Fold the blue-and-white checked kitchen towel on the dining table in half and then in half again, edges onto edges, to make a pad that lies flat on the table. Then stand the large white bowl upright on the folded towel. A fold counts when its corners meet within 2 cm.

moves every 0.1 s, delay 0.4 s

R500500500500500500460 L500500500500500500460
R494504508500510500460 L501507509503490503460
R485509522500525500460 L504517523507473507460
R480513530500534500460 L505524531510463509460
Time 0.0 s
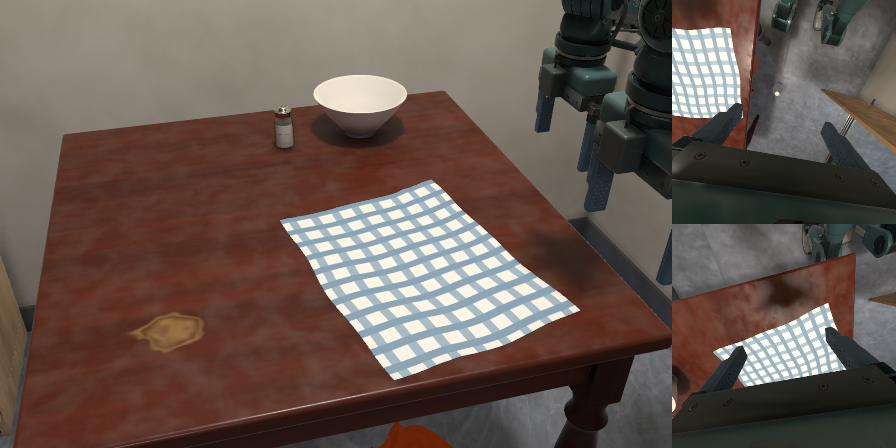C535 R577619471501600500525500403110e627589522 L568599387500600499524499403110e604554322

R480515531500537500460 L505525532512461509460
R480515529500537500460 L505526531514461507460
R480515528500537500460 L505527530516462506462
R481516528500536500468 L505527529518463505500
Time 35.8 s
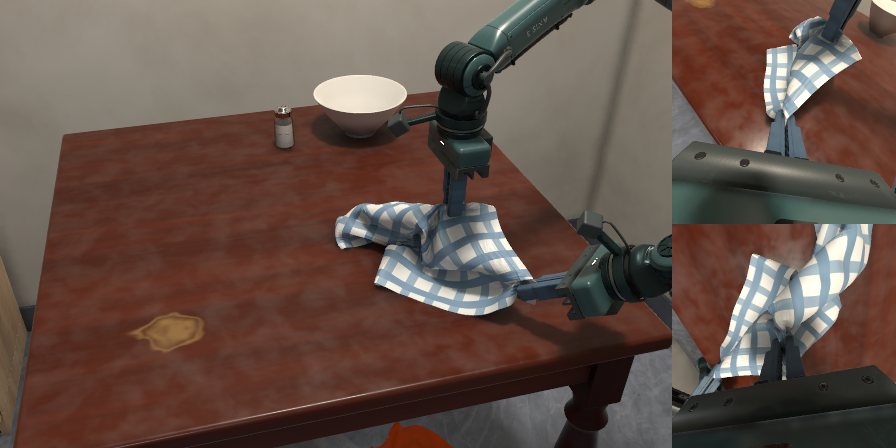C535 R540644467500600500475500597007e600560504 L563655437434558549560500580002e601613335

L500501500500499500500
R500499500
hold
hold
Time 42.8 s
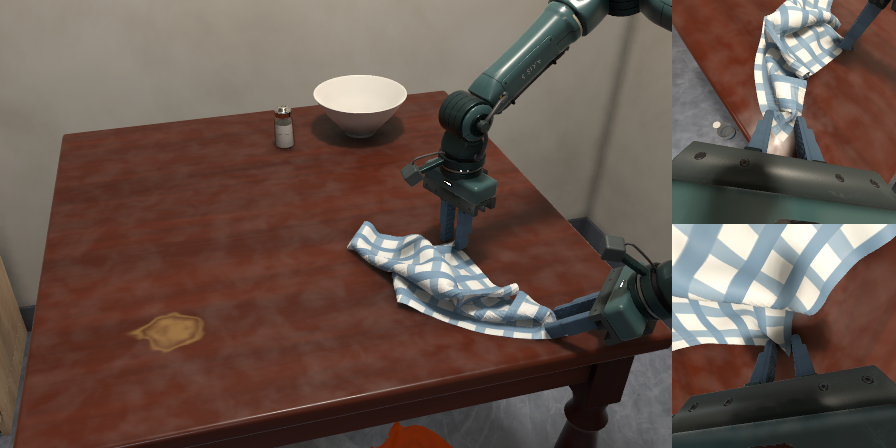C535 R544666481500600500441500581022e601570508 L573665433438567540554500584030e600610338

R500503500 L498502501
R500503500
R500503500 L499503500
R500503500
R500503500 L499503500
R500504500
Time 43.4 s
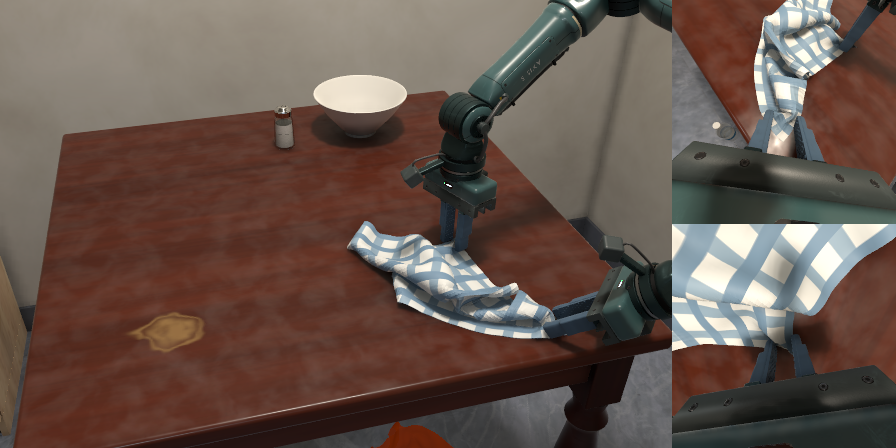C535 R544667481500600500441500581022e601570508 L572665433437567540554500584030e600610338

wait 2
R500503500
L498504501
hold
L499503500
hold
L499504500
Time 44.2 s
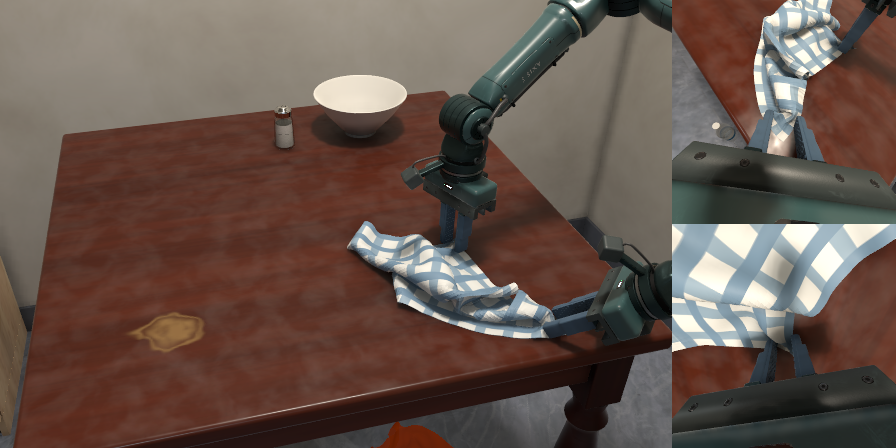C535 R544667481500600500441500581022e601570508 L572665433437567540554500584030e600610338

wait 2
R500504500500500500497 L499504500499500499497
R500504500500500500497 L499504501
R500503499499500499497 L498504501500500500497
L498504502
R500504499500500500497 L499504501499499499497
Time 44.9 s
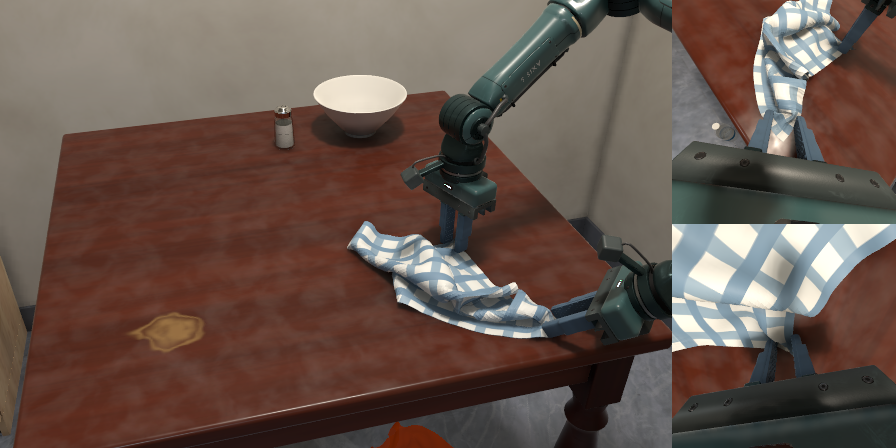C535 R543667481499600500441499581020e600570508 L572665433438567540554500584027e600610338

L499504502
R501503499500500500497 L499504502499500500497
R501503498
R501504499500500499497 L499503501500500499497
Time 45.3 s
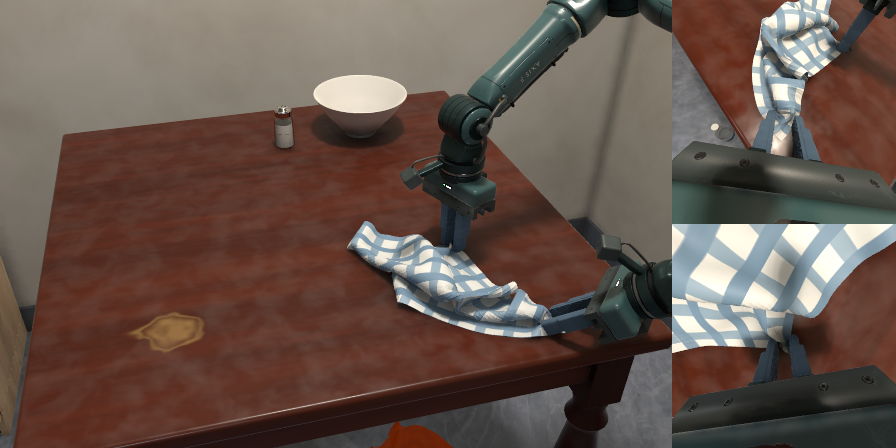C535 R543667480500600500441500581014e600570508 L572665434437567540554500584021e600611338

hold
R501503500499500499497 L499504500499500499497
hold
R500504501500500500500 L499504500500500500497
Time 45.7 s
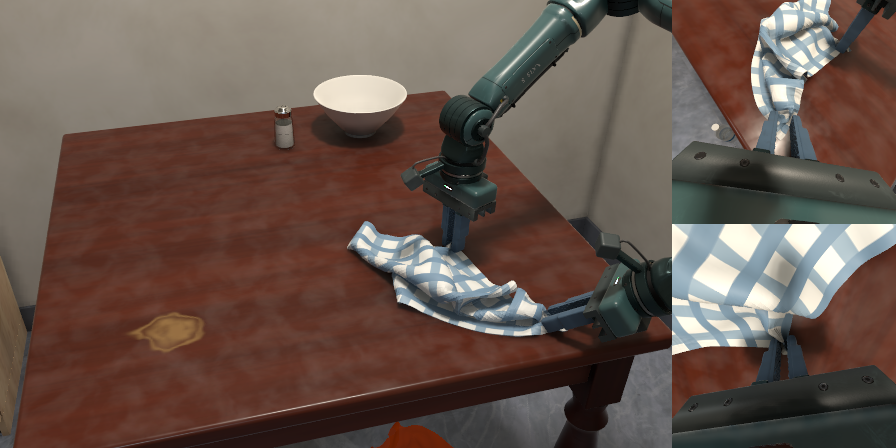C535 R543667480499600500441499581007e600570508 L572665435437567540554500584015e600611339

hold
L499504499499500499497
R501504501500500499506
L500504500499499499497
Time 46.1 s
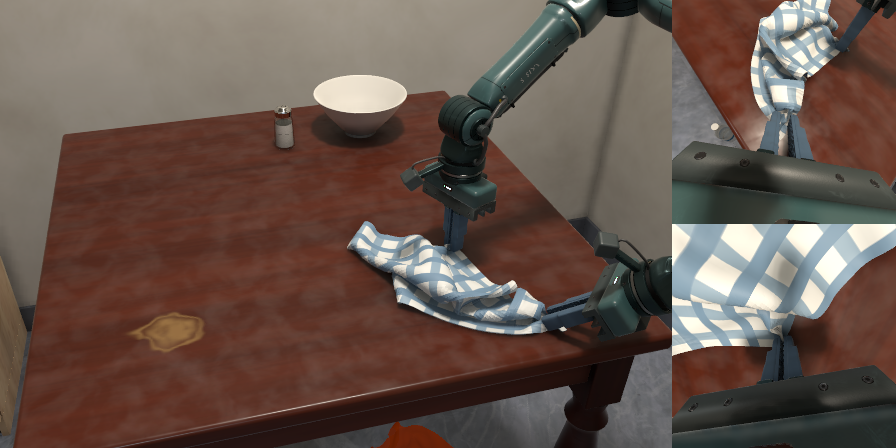C535 R543667480500600499441500581003e600570507 L572665435437567540554500584009e600611339

hold
hold
L500504500500500499506
hold
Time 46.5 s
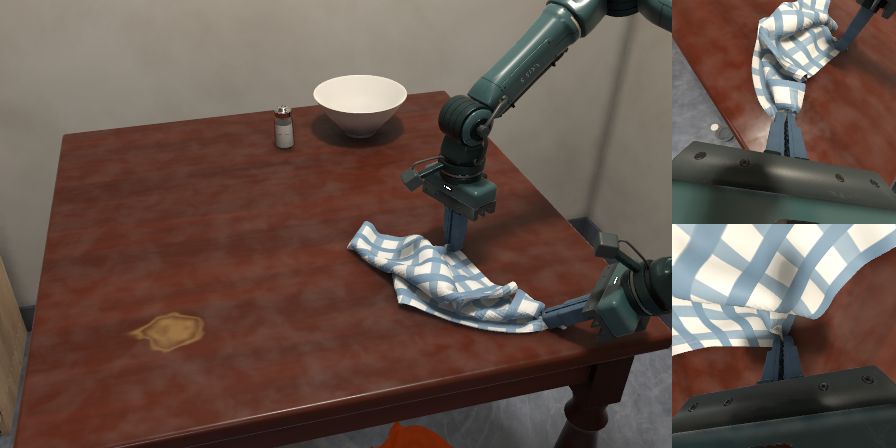C535 R543667480500600500441500580003e600570507 L571665435437567540554500584002e600611339

hold
R501491501 L499492500
R501479501500500500500 L499479500
R500471503500498500500 L500470499
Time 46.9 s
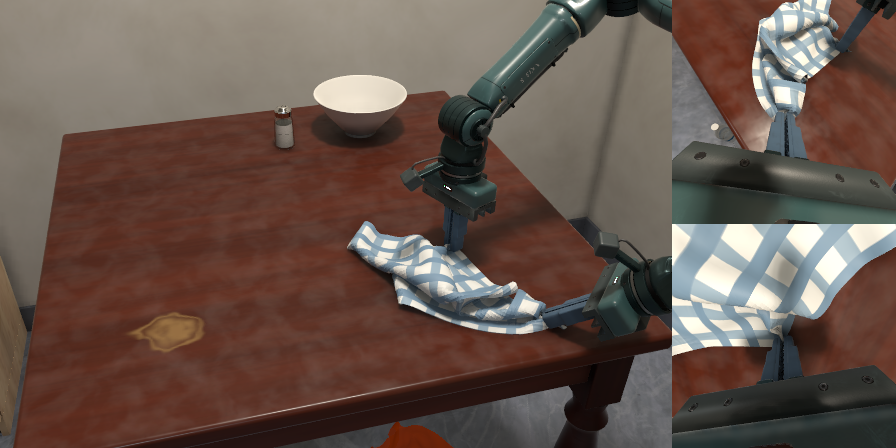C535 R543667480500600500441500580003e600570507 L571665435437567540554500584002e600611340

R500469508500495500500 L501469497501500499500
R499468517500491500500 L499467494502499498500
R499468524500487500500 L499466492503498497500e495480488
R499467530500484500500 L499466490503497496500e496481487
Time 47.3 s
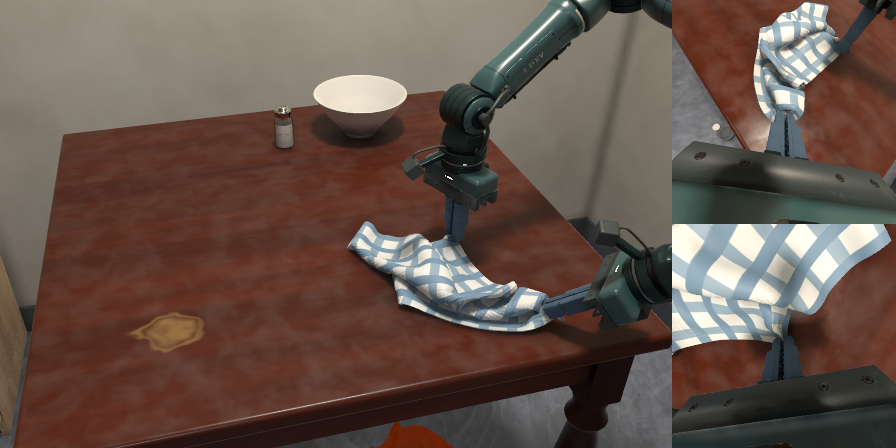C535 R544661480500600500440500580003e602569509 L571659435438568540554500584002e599608339

R499466533501483500500 L499465489503498495500e498485487
R499466533501483500500 L499466488504498495500e498484484
R499466534501483500500 L499464489504498496500e499485487
R500465530501486501500 L499463493503498497500e499484492
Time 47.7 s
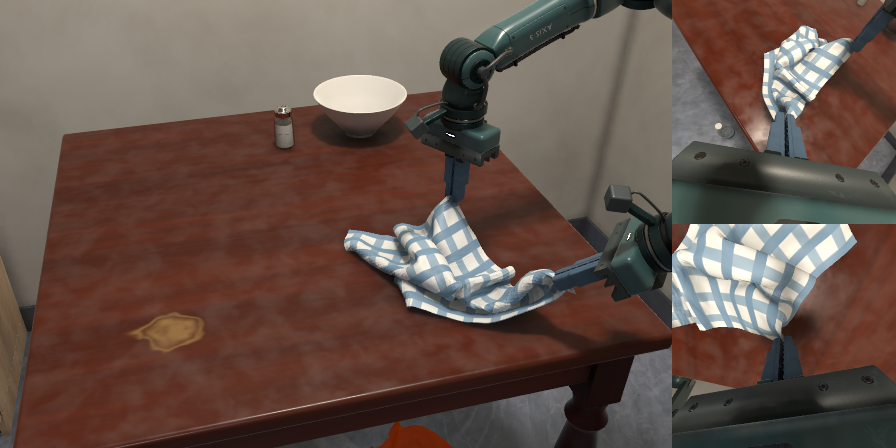C535 R543647489500600499429500570003e610569514 L571644432439568541552495585002e597601335

R501462525502490502500 L498462496502499498500
R504462520502495503500 L499461501501500500500
R505459516503499504500 L498459505500501502500
R507458513503502504500 L498458508500502503500
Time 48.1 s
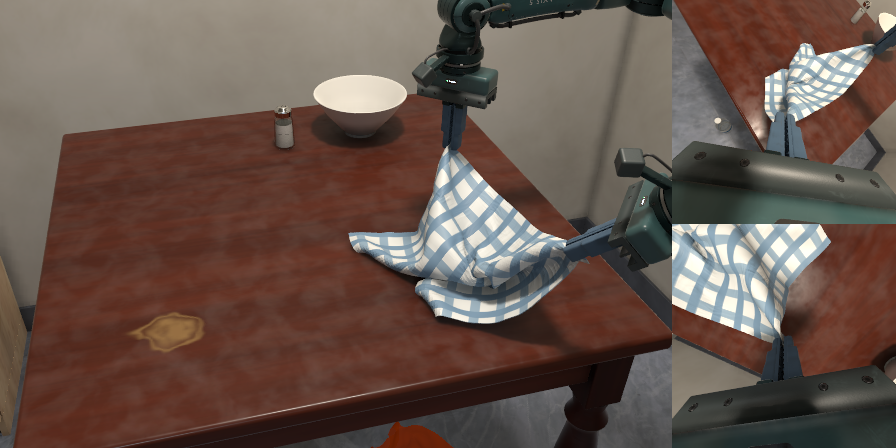C535 R543631503500600500414500550003e617574518 L571628427443570542548487587002e597594329

R507458511503503504500 L498458508499502504500
R507459511503503504500 L498457508499502504500
R508459512503503504500 L498457509500502504500
R507458512503503504500 L498458509500502503500
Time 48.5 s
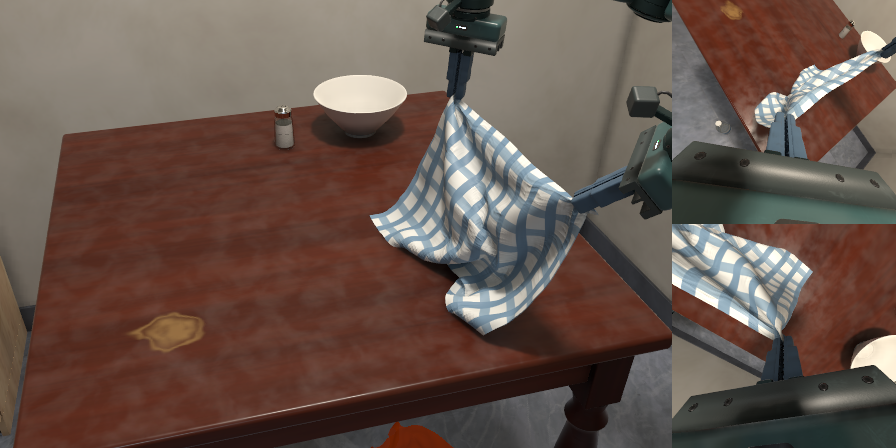C535 R545613511494600503411494545003e620577519 L570611428443569544549487586002e596585329

R506460510502503504500 L499460508500502503500
R504476506e504484498 L499476504
R501493502501500501500e504494500 L500492501500500501500
hold
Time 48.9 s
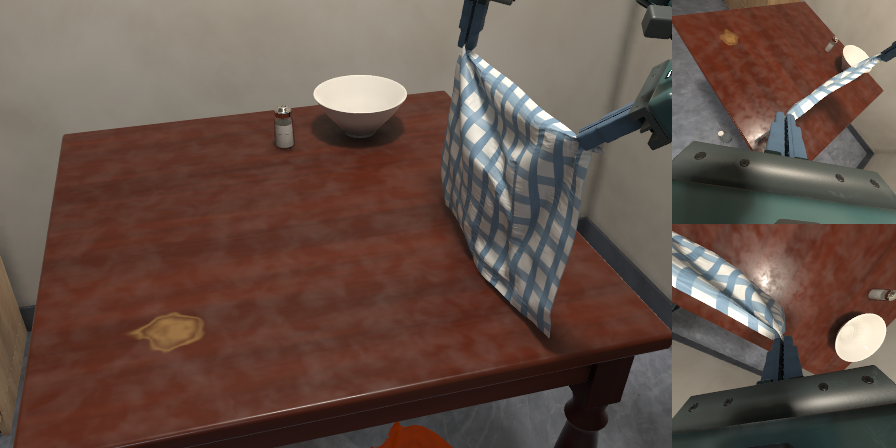C535 R548594516488599507414486549003e622574520 L569592431440566545553490584002e596575333

hold
R500500500 L500501500
hold
hold
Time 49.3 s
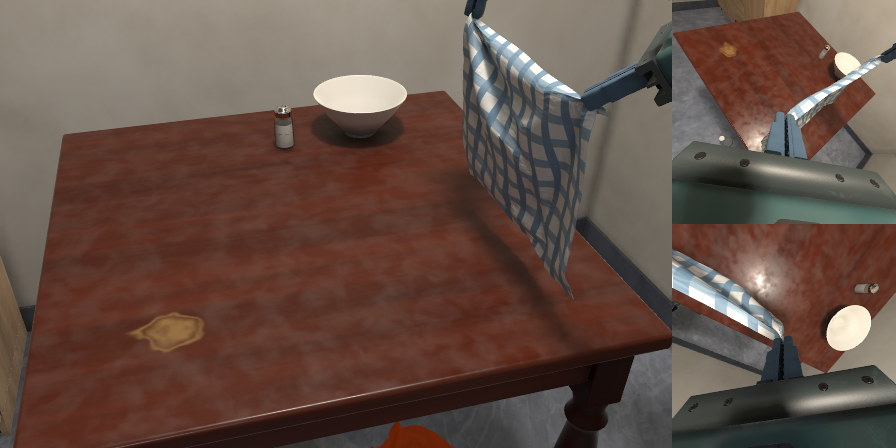C535 R550586518485599509415483550003e624568519 L569583433439565545554492584002e597569336

L499501500
hold
hold
hold
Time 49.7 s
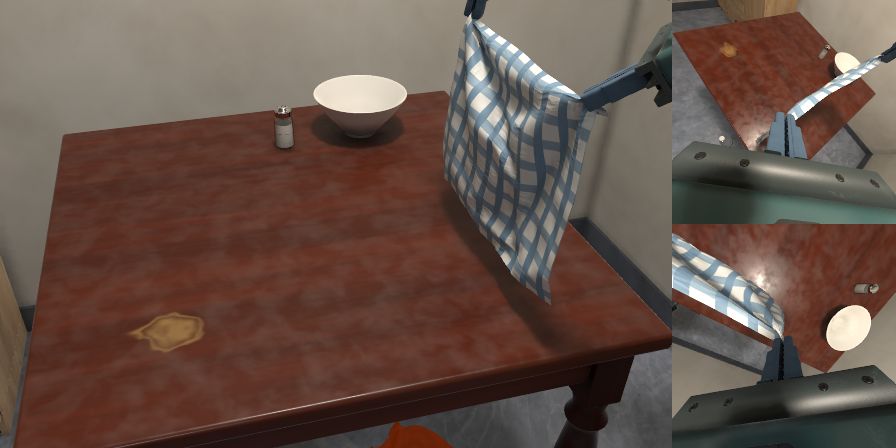C535 R550586518485599509415483550003e624568519 L569583433439565545554492584002e597569336

hold
hold
hold
hold
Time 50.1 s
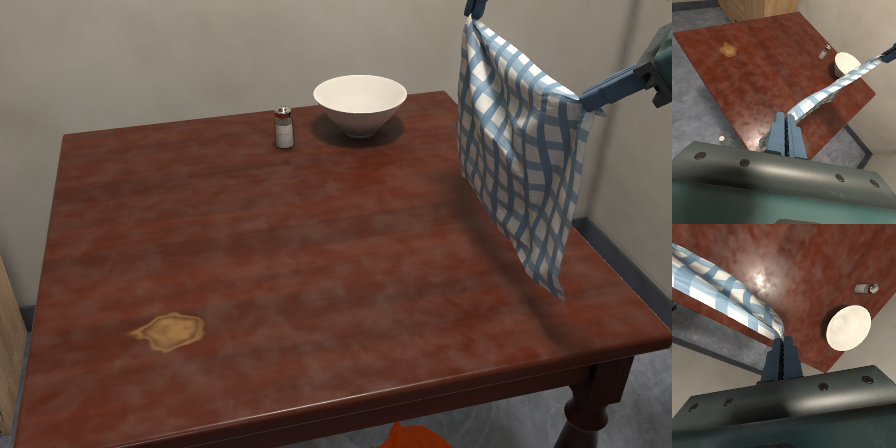C535 R550586518485599509415483550003e624568519 L568583433439565545554492584002e597569336

hold
hold
hold
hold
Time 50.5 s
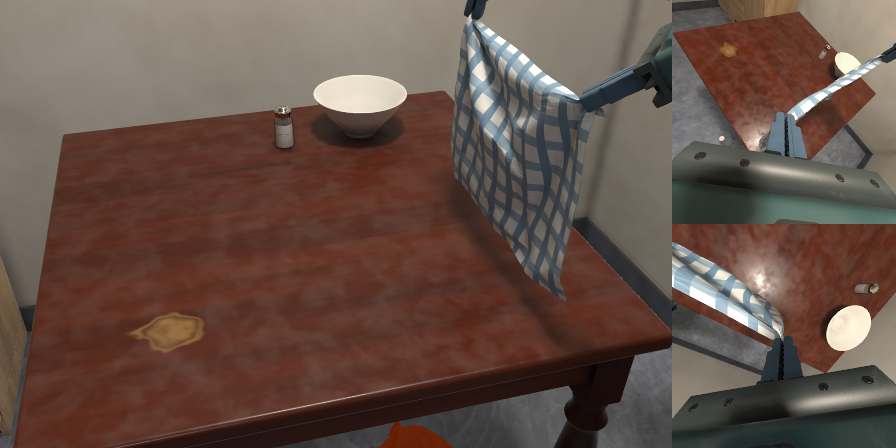C535 R550586518485599509415483550003e624568519 L568583433439565545554492584002e597569336

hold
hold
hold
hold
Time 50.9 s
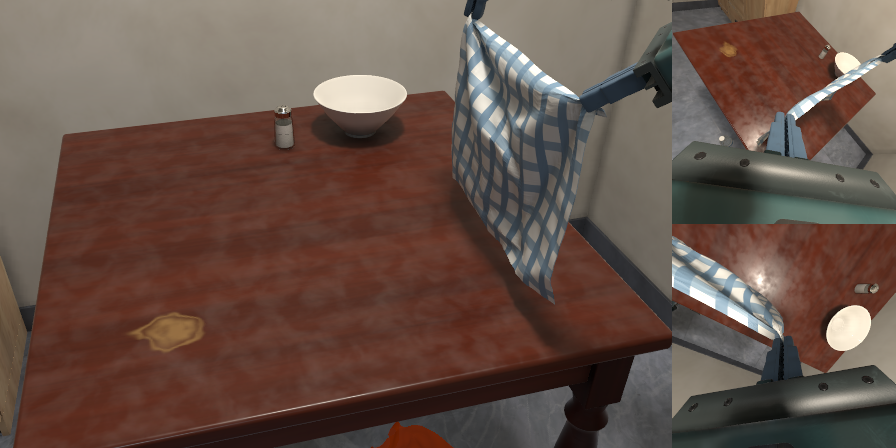C535 R550586518485599509415483550003e624568519 L568583433439565545554492584002e597569336

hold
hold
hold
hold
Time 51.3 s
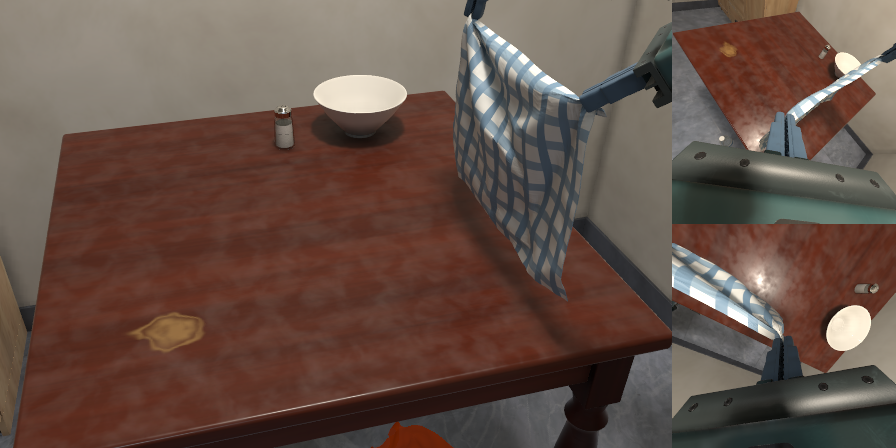C535 R550586518485599509415483550003e624568519 L568583433439565545554492584002e597569336

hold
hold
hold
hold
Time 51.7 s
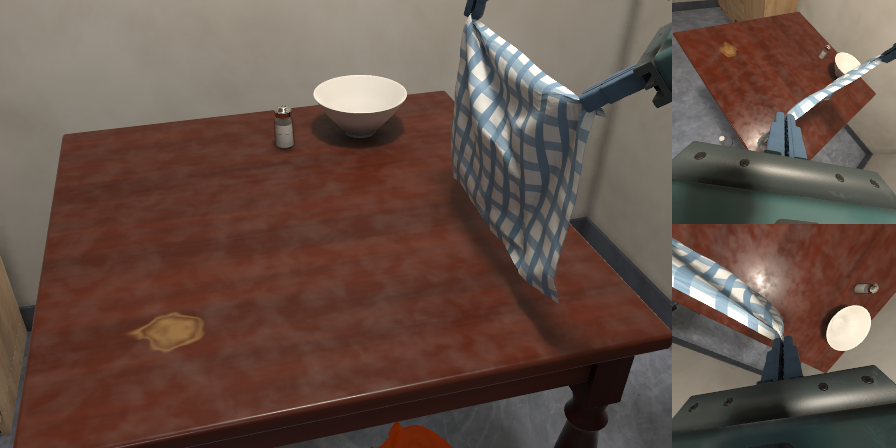C535 R550586518485599509415483550003e624568519 L568583433439565545554492584002e597569336

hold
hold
R492511498e500497499 L494511497
R484523497e498495498 L487522494
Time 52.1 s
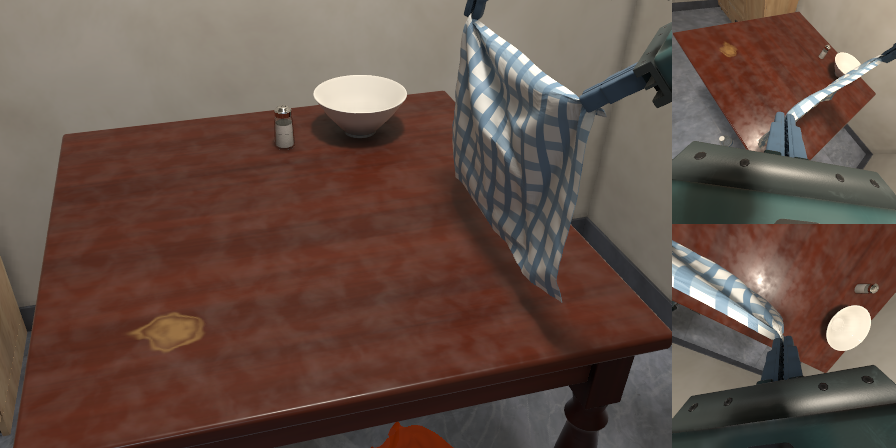C535 R550586518485599509415483550003e624568519 L568583433439565545554492584002e597569336

R480526496500500500500 L482525493500500501500
R478525495498500500500 L480524493499499501500
R474523494497500500500 L475523492498499501500
R470521494497500500500 L471522491498499500500
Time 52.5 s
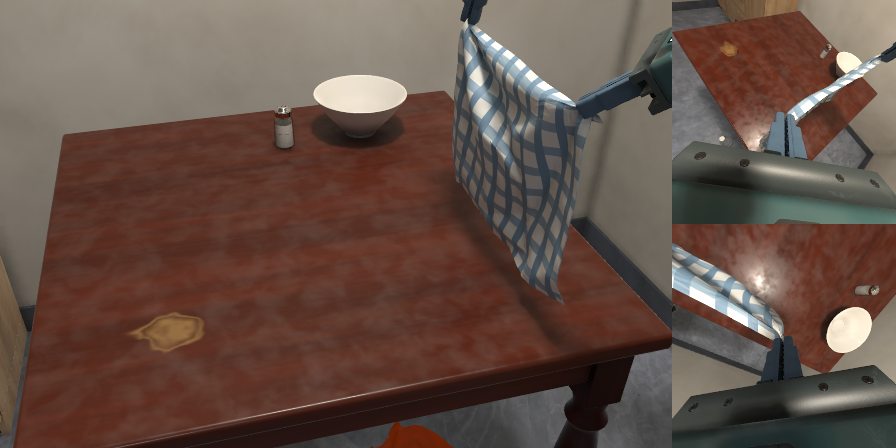C535 R547589518485599509415483550003e624568519 L567587432439565545554492584002e597570335

R467521493496500500500 L468522490497499500500
R467520493496500500500 L466520490497498501500
R467521493496500500500 L466521491497498501500
R466521493496500500500 L467522491498499501500
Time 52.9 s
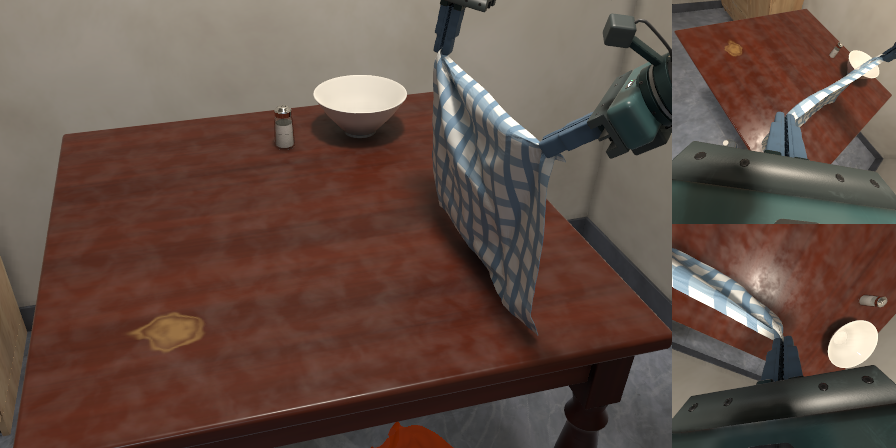C535 R537600515486599506415485550003e619563516 L557597430438565544553494584002e596577332

R469523494498500501500 L470523491
R473525494500500503500 L473524491500500502500
R476527495501501504500 L476528492502500502500
R478529496502501505500 L478530493504500502500
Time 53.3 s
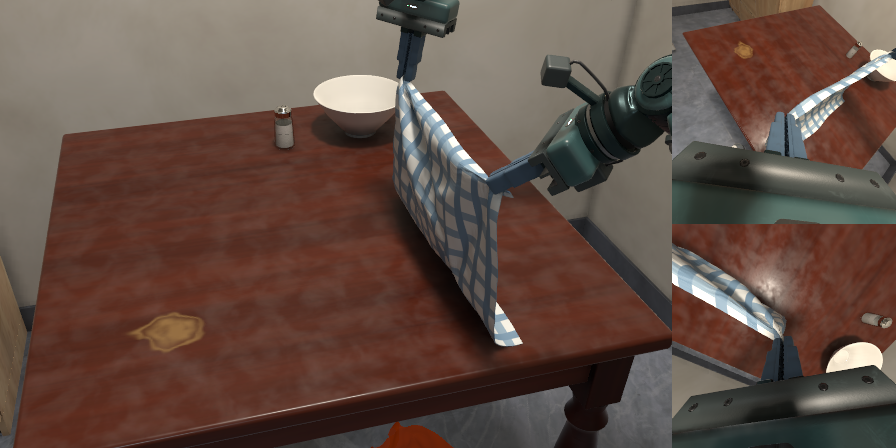C535 R522610512488599500414489551003e607557508 L542607426437566540551498586002e596582332

R479530497503501506500e490513495 L479530493504501502500
R481529497504501506500e491514496 L480530494504501503500
R481529497504501506500 L481530494504501503500
R482527497503500506500 L482528494504501502500e503516499
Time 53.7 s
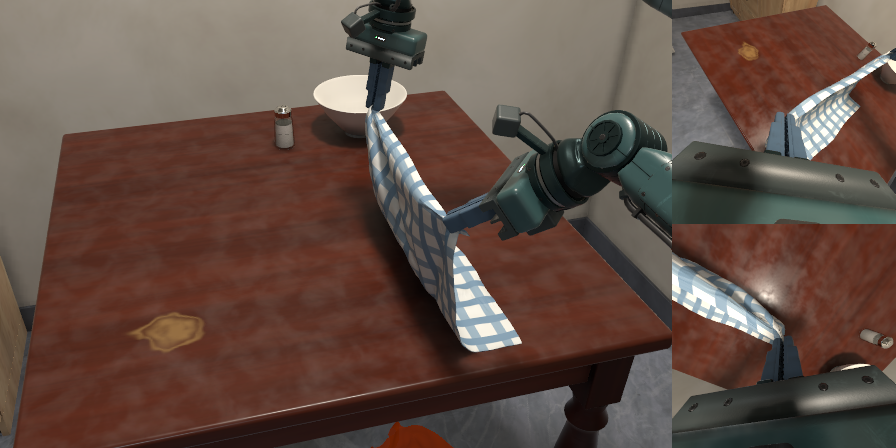C535 R511621509484599500415486551003e595560500 L531618423436564541552497585002e596589331

R488517499502500504500 L489517496503500501500e502507499
L496506498e501503500
hold
hold
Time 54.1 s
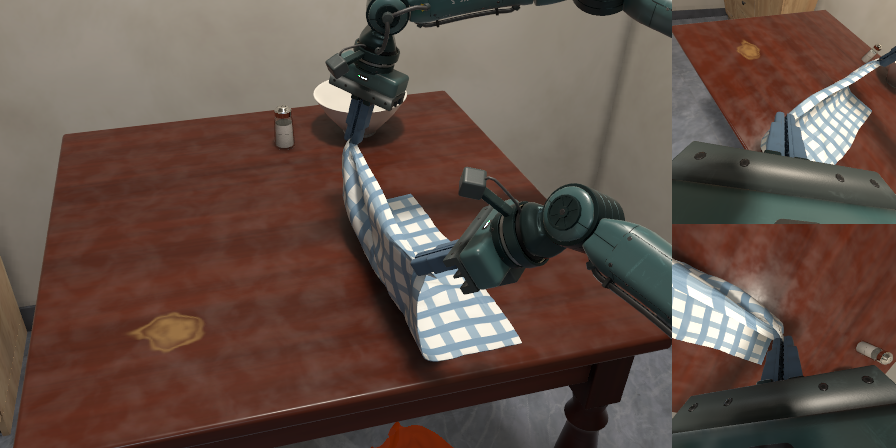C535 R502635506476597504417477550003e590566497 L522632421434559547554493584002e597598330

hold
hold
hold
hold
R501508498501498499500 L508508497501498498500
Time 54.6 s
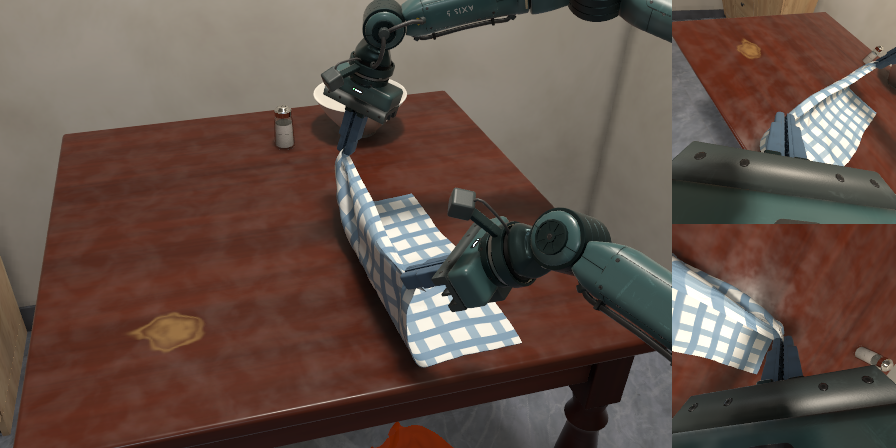C535 R500638506474596505417475550003e588568496 L520635420434558548554492584002e598601330

R503516495502496497500 L517517495501496497500
R510518498501496494500e496502495 L522519498500496497500
R518516503499497492500 L525516503498497497500
R526514508498499490500 L529514506495498496500
R531514510498500489500 L531514508494498496500
R530513510498500490500 L530515509495498498500
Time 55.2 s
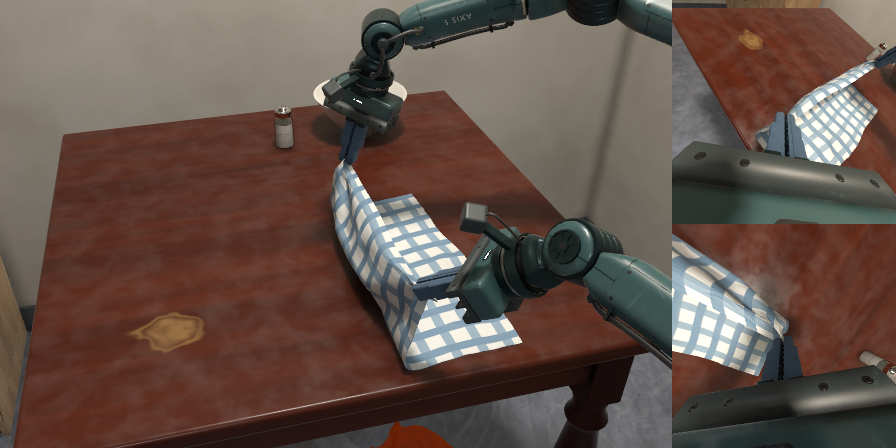C535 R501642504477597505414477546003e587569495 L525640419434559546551490585002e598604328

R528514510498500491500 L528515509496499498500
R526516509499500493500 L526516508497499498500e501505506
R523517509500500496500 L522517507498499499500
R520517507 L519518506
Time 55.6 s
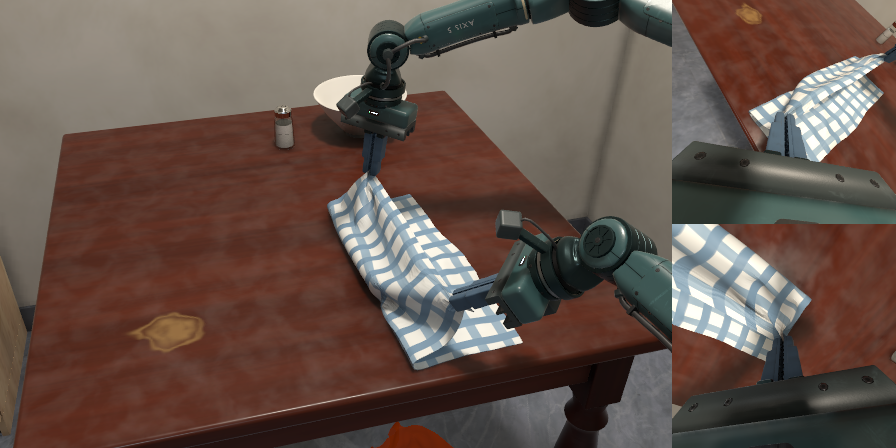C535 R512649507491600502412491546003e588570497 L538646422435564541548493587002e599608329

R517517506 L517517505
R514516505 L514516504
R510514504 L511515503
R508514503 L507514502
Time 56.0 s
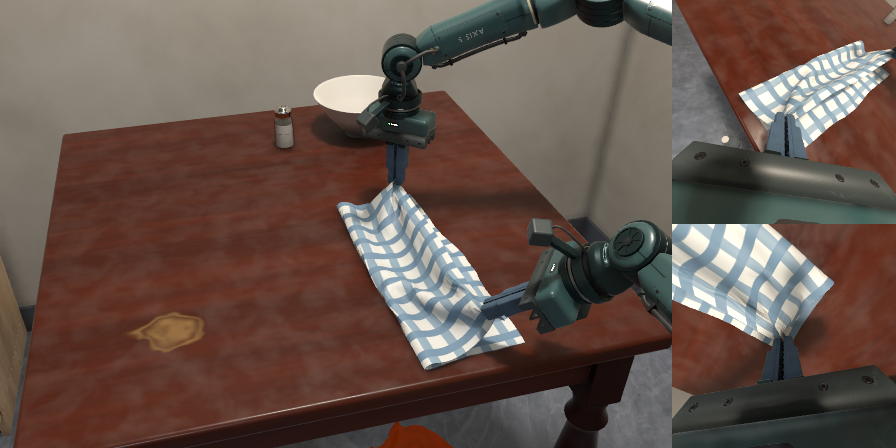C535 R523656511499600501411499546003e592571501 L548653426436567538547495588002e600611331

R505513503500500500511 L504513501499500500512
R502507503 L502507499
R500502502500500500519 L501502498500500500517
R499500501
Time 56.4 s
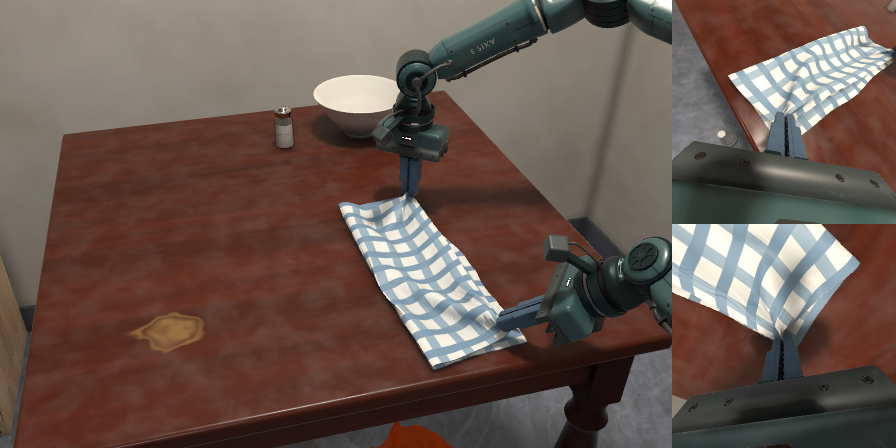C535 R529664513500600501411499546003e596573505 L554661428436567538547495588002e602617333

R499500502500500500510 L500500499500501500509
L501500499
R500500502 L501500498
hold
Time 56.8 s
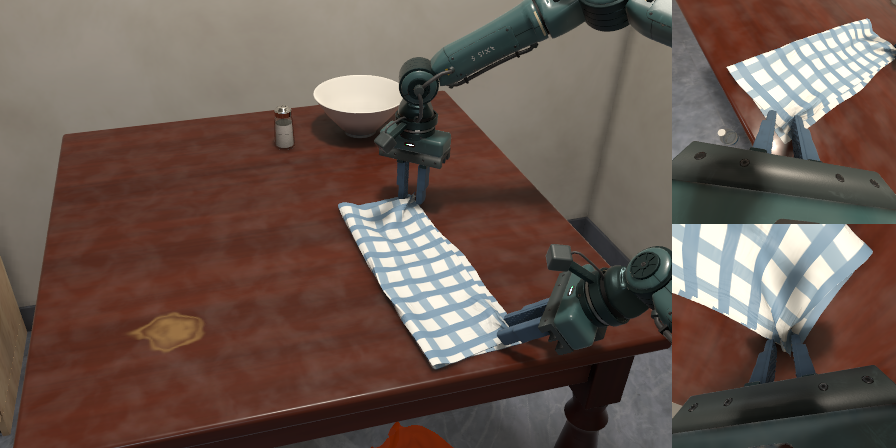C535 R529666514500600501411499546023e596574505 L555663427436567537546496588023e603618333

hold
hold
hold
hold
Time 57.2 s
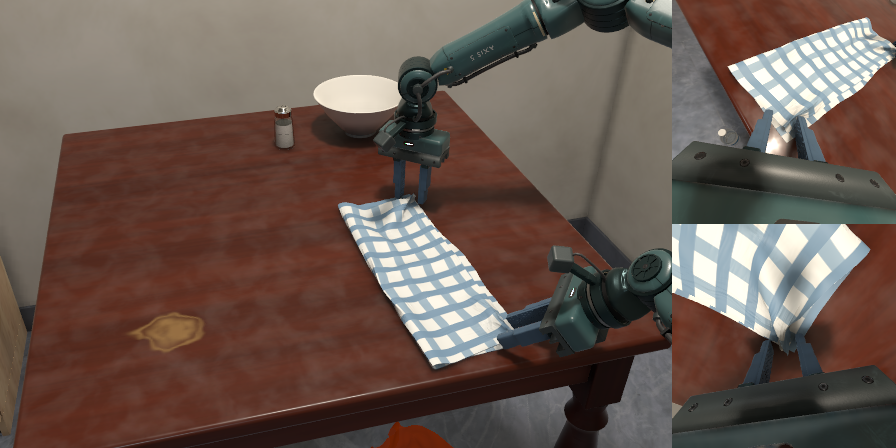C535 R529666514500600501411499546032e595575505 L555663427436567538547496588032e603618332

L500499500
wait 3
R500491500501500502500 L502495499
R498484501502500504500 L504490498
R493486506502500506500 L505488498
R488494510503500506500 L504489498
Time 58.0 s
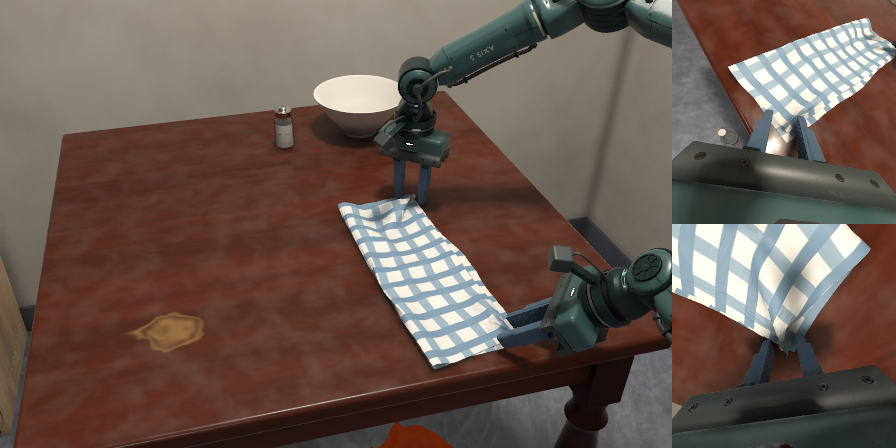C535 R529666514500600501411499546032e595575505 L555662427436567538547496588032e603618332

R490503509503500506500 L503490498
R495510504502500504500 L504492497
R498514503501500502500 L504492498
R498514502 L504492498
